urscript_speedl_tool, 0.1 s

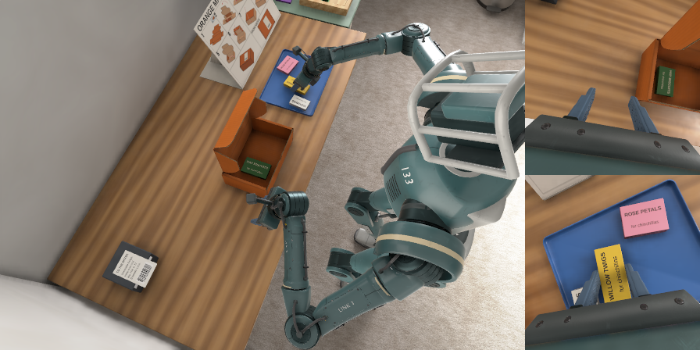R 67 1142 880, -36 90 24, 54 0 84, 44. L -69 1034 335, -46 86 19, 38 0 92, 60. Base. Camera 1171, -5 91 40, 100 6 0

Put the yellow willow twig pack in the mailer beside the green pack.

speedl(in_tool([0.097, -0.035, -0.213, 0.00, 0.00, 0.00]), a=5) # right
rq_move(162) # right
speedl(in_tool([0.000, 0.000, 0.000, 0.00, 0.00, 0.00]), a=5) # left
rq_move(117) # left
set_base([0.000, 0.000, 0.00])
